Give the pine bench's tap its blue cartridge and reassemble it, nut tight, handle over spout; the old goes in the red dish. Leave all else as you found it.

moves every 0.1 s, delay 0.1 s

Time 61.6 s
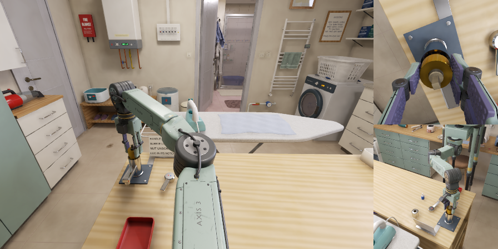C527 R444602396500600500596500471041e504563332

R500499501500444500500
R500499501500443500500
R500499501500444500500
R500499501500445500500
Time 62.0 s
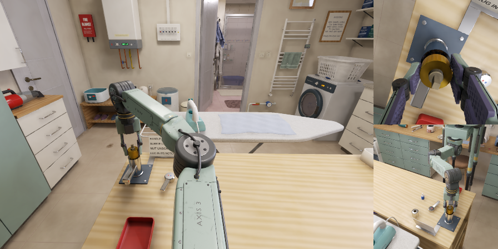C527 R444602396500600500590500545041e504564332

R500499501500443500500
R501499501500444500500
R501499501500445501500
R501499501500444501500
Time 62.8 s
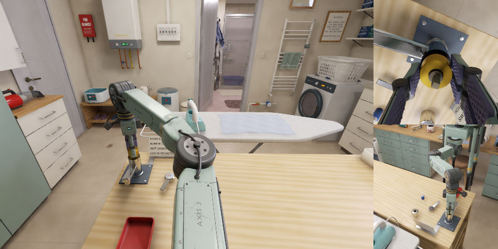C527 R444602396500600500456500590041e504564332

R500499502500443500500
R500499502500445500500
R500499502500444501500
R500499502500444501500
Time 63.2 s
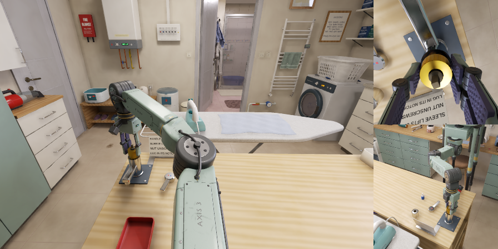C527 R444602395500600500405500532041e504564332

R500499502501443501500
R500499502501448501500
R499499502500467501500
R499499502500486501500
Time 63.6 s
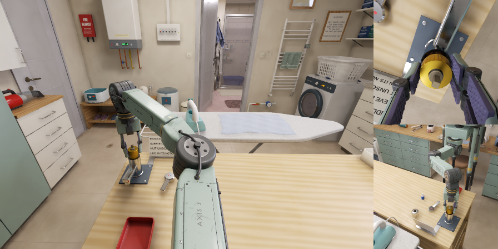C527 R444602396501600500410500456041e504565332

hold
hold
R500500500500500500500
hold
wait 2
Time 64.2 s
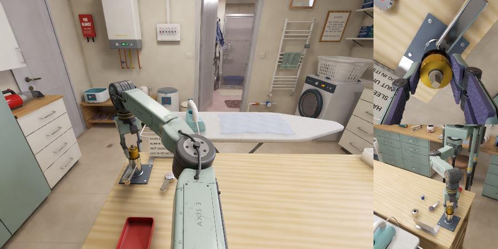C527 R444602395501600500416500446041e504565332

R499500501500501500510
R499499502500504501500
R499499501501514501500
R500500500501526500500
R501500500500540500500
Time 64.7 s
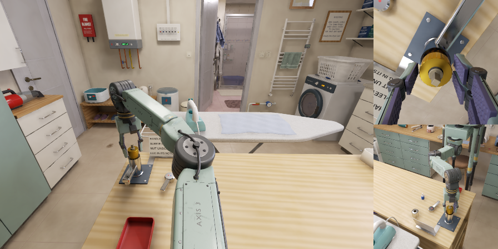C527 R444602396500600500412500453052e504564332

R500500500500549500500
R500500500500554500500
R500500500500555500500
R500500500500556500500
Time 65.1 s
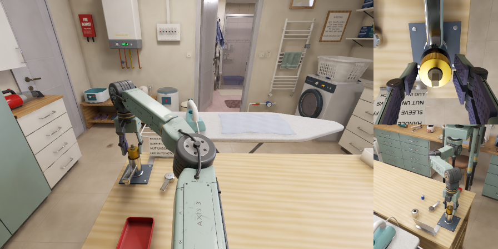C527 R444602396500600500401500515051e504564332

R500500500500555500500
R500500500500555500500
R500500500500554501500
R500500500500555501500
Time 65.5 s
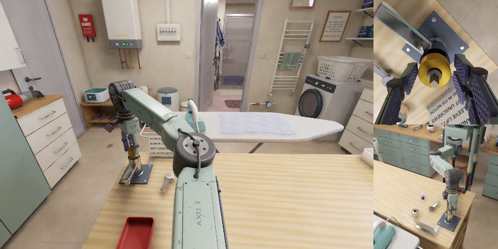C527 R444602396500600500441500581051e504563332

R500500500500555500500
R500500500500555500500
R500500500500555500500
R500500500500555500500
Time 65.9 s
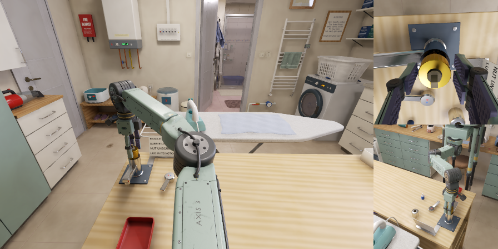C527 R444602396500600500515500599051e504562332

R500500500500555500500e499502501
R500500500500556500500
R500500500500556500500
R500500500500555500500
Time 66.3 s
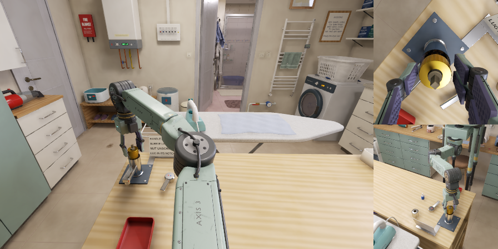C527 R444602396500600500580500559051e504562332

R500500500500555500500
R500500500500556500500
R500500500500556500500
R500500500500555500500
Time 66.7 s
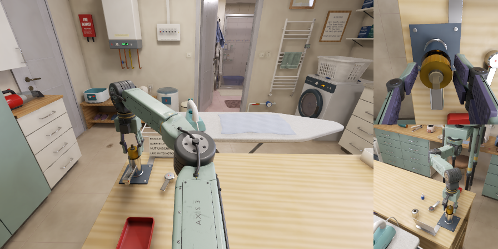C527 R444602396500600500599500485051e504561331

R500500500500554500500
R500500500500555500500
R500500500500556500500
R500500500500554500500
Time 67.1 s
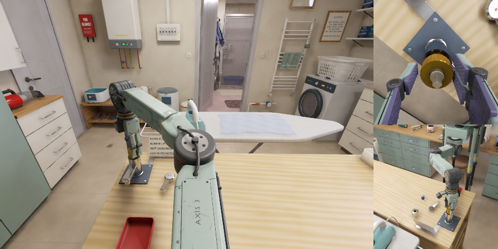C527 R444602396500600500559500419051e504560331

R500500500500555500500
R500500500500555500500
R500500500500552500500
R500500500500534500500
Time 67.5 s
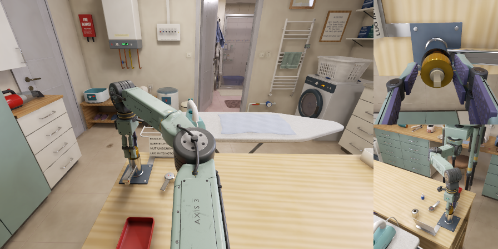C527 R444602396500600500487500401051e504559331

R500500500500514500500
hold
hold
R500500500500499500460
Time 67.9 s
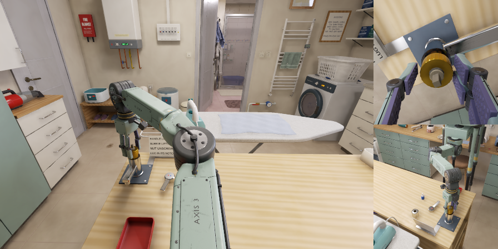C527 R444602396500600500457500410051e504558331

R500500500500496500460
R500500500500486500460
R500500500500473500460
R501500501500460500490
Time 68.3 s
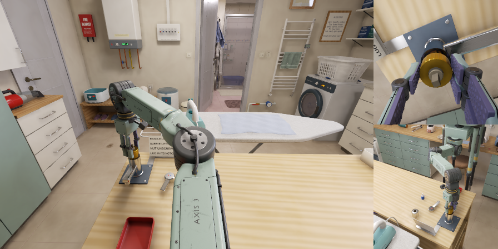C527 R444602396500600500465500406042e504558331

R501500501500450500490
R501500501500446500490
R501500501500444500500
R501500502500444500500
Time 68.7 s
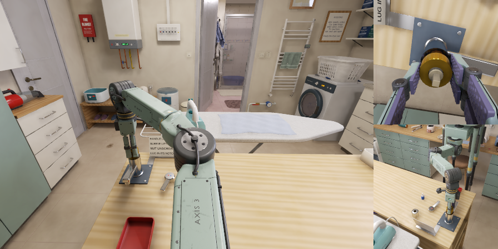C527 R444602396500600500528500404041e504559331

R501500502500445500500
R501500502501444500500
R500500502501445500500
R500500502501444500500
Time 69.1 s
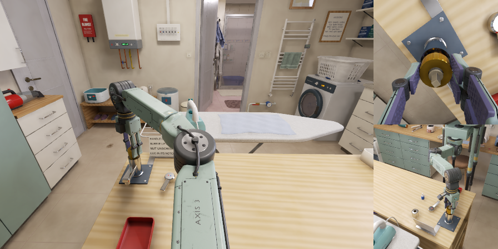C527 R444602395500600499587500451041e504560331

R500500502501444500500
R500500503501444501500
R500500503500445501500
R500500502501444501500
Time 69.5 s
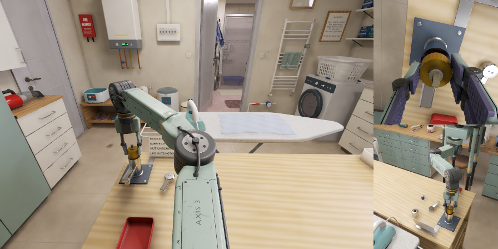C527 R444602395500600499596500527041e504561331

R499500502501444501500
R499500502501445501500
R499500502500445500500
R499500502500444500500
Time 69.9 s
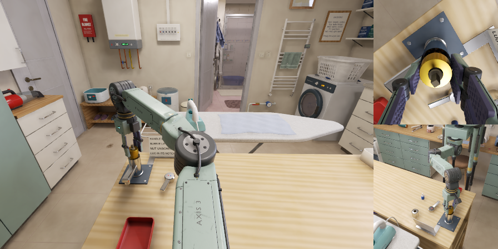C527 R444602396500600500549500587041e504562332

R499500502500444501500
R499500501500444501500
R499500501500445501500
R499500501500444500500
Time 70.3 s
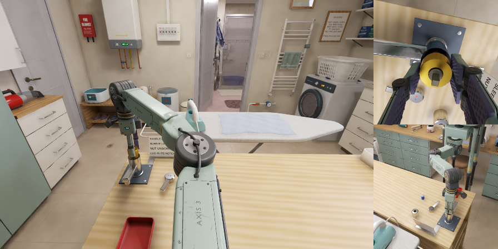C527 R444602396500600500474500597041e504562332

R499500501500445500500
R499499501500444501500
R499499501500444501500
R499499500500445500500
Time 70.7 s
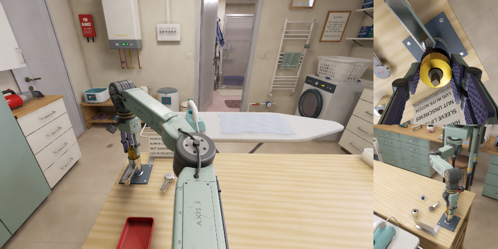C527 R444602396500600500413500549041e504563332

R499499500501445500500
R499499500500445501500
R500499500500448500500
R500499500500466500500
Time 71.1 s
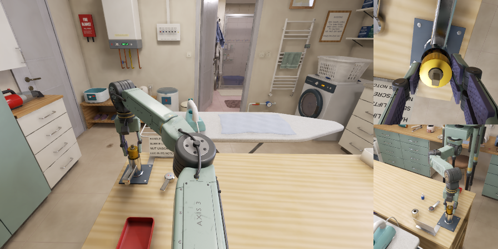C527 R444602396500600500403500474041e504563332

hold
hold
hold
R500500500500501500510
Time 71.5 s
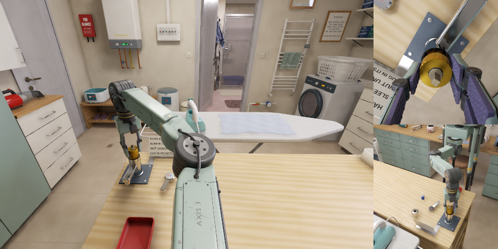C527 R444602396500600500415500447041e504563332

R500500500500504500500
R500500500500514500500
R500500500500526500500e499503501
R500500500500540500500
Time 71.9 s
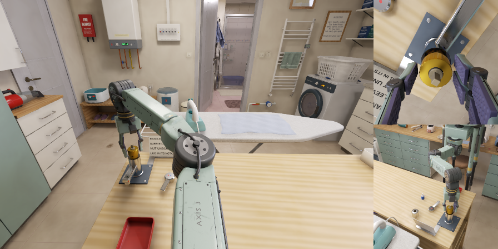C527 R444601396500600500411500454051e504563332

R500500500500549500500
R500500500500553500500
R500500500500554500500
R500500500500555500500
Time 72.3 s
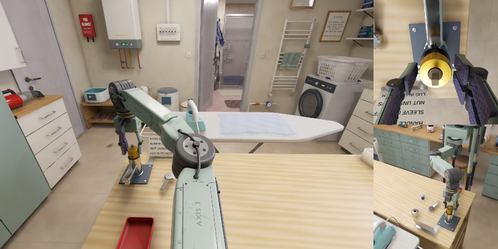C527 R444601396500600500401500516051e503564332

R500500500500556500500
R500500500500555500500
R500500500500555500500
R500500500500554500500
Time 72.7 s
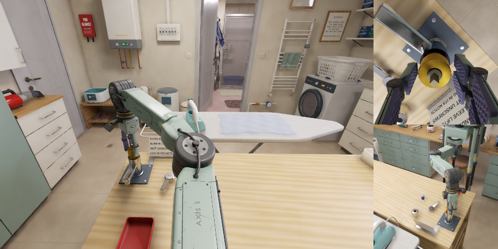C527 R444601396500600500442500581051e503563332

R501500500500555500500
R500500500500555500500
R500500500500556500500
R500500500500554500500
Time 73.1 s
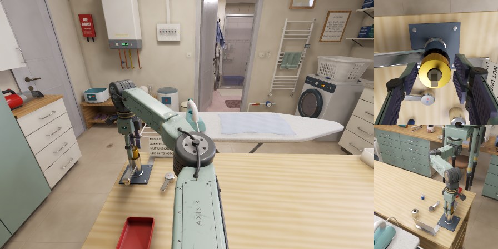C527 R444602396500600500516500599051e504562332

R500500500500555500500
R500500500500555500500
R500500500500556500500e501501500
R500500500500554500500
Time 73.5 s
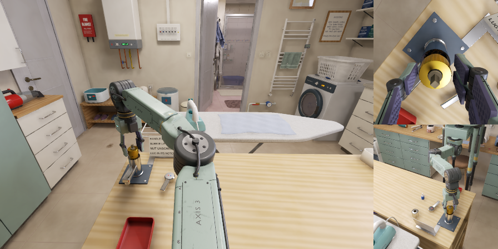C527 R444602396500600500581500559051e504561331

R500500500500555500500
R500500500500556500500
R500500500500556500500
R500500500500555500500
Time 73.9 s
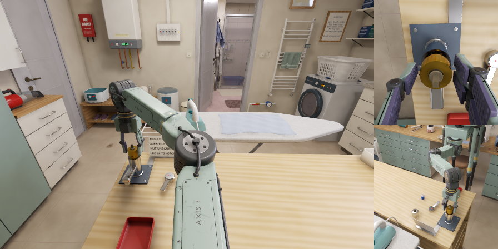C527 R444601396500600500599500485051e504561331

R500500500500555500500
R500500500500555500500
R500500500500556500500
R500500500500555500500
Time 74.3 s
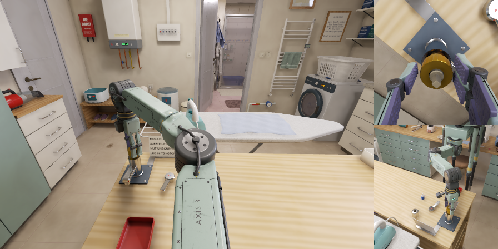C527 R444602396500600500560500420051e504560331

R500500500500555500500
R500500500500556500500
R500500500499552500500
R500500500499533500500
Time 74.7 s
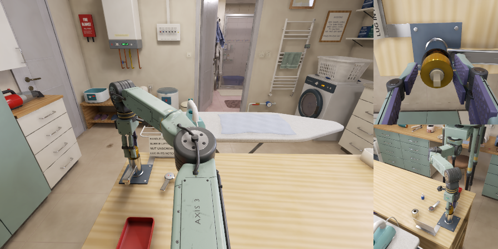C527 R444602396500600500485500401051e504558331

R500499500500514500500
hold
R500500500
R500500500500499500460
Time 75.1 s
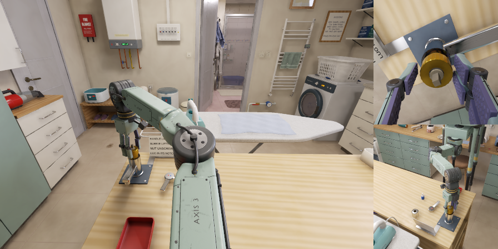C527 R444601396500600500457500410051e504558330

R500500500500499500460
R500500500500496500460
R500500500500486500460
R500500501500474500460
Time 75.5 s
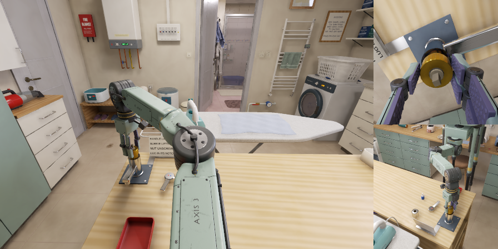C527 R444601396500600500460500409042e504558330

R500500501500460500490
R500500501500450500490
R500500501500445500490
R500500501500445500500
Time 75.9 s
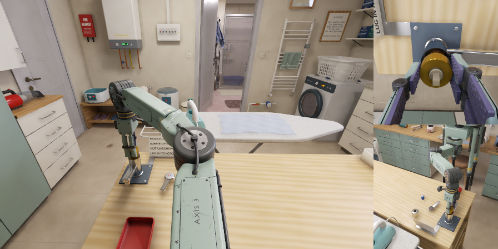C527 R444601396500600500509500400041e504559331

R500500501500445500500
R500500501500445500500
R500500501500445500500
R500500502500445500500
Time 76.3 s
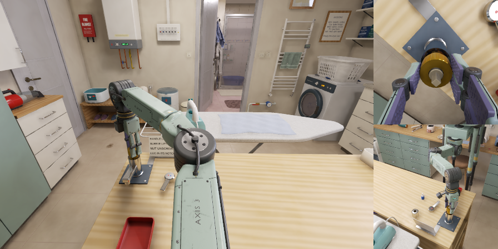C527 R444601396500600500577500436041e504560331

R500500502500445500500
R500500502500444500500
R500500502500445500500
R500500502500444500500
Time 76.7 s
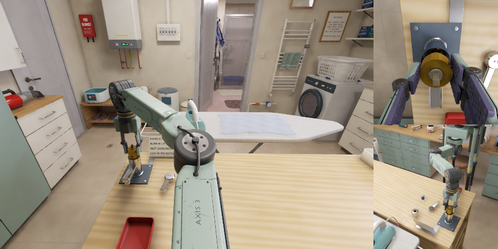C527 R444601396500600500600500508041e504561331

R500500502500444500500
R500500502501445501500
R500500502501446501500
R499500502500445500500
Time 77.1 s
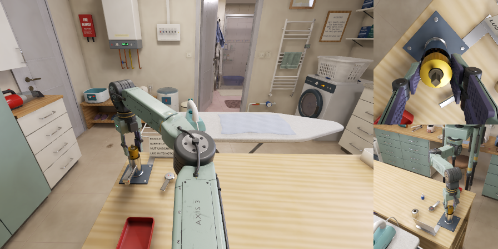C527 R444601396500600500565500576041e504561332

R499500502500444500500
R499500502500444501500
R499500502500444501500
R499500502500445501500
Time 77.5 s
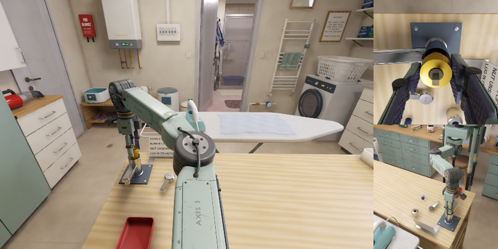C527 R444601396500600500492500600041e504562332

R499500501500445500500
R499500501501444500500
R499500501500444501500
R499500501500445501500
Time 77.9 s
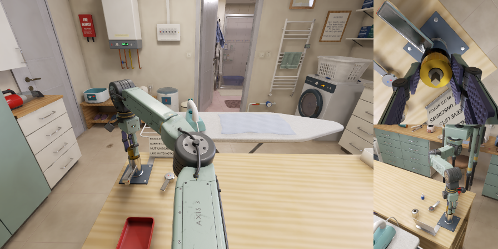C527 R444601396500600500424500565041e504562332

R499500501501445501500
R499500501501445501500
R499500501500445501500
R499500501500448501500
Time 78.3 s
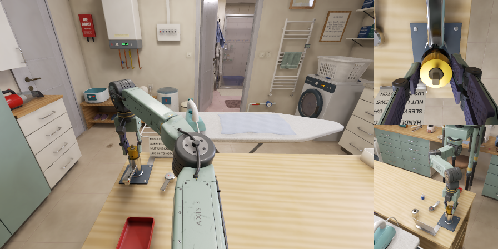C527 R444601396501600500400501493041e503563332

R499500501500466501500
hold
hold
R500500501500500501500
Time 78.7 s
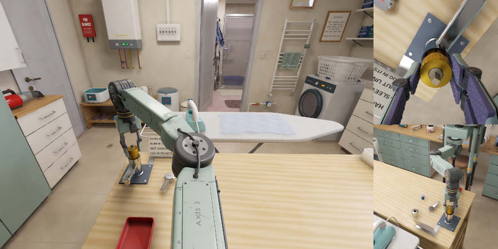C527 R444601396501600500415501447041e503563332

R500500500500500500500
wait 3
R500500501500501500510
R500500501500504501500
R500500501500514501500
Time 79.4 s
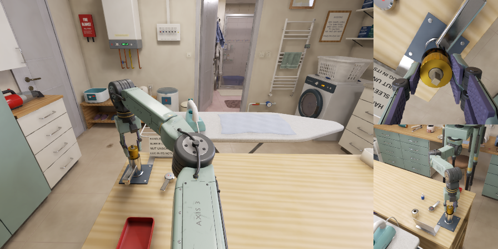C527 R444601396501600500415501447042e503563332

R500500500500527500500
R500500499500540500500
R500500499500549500500
R501500500500554500500
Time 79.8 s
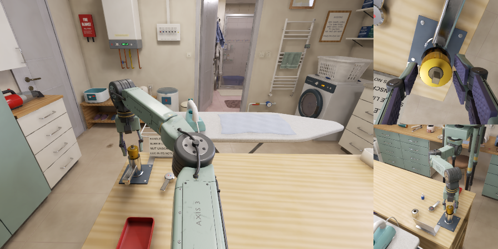C527 R444601396500600500402500479051e503563332

R500500501500556500500
R500500500500555500500
R500500500500554500500
R500500500500554500500
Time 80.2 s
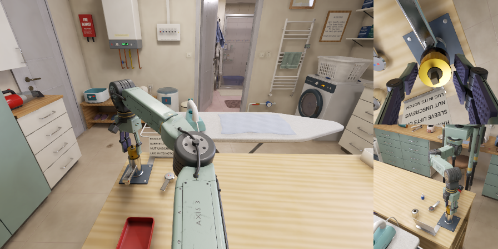C527 R444601396500600500415500553051e504562332

R500500500500555500500
R500500500500556500500
R500500500500556500500
R500500500500554500500
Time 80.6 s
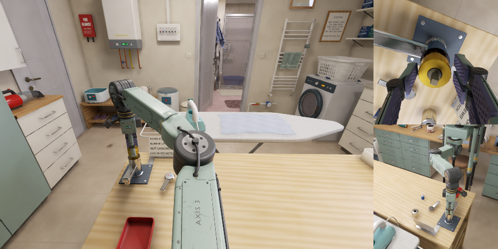C527 R444601396500600500478500597051e504561331

R499500500500554500500
R500500500500555500500
R500500500500556500500
R500500500500555500500
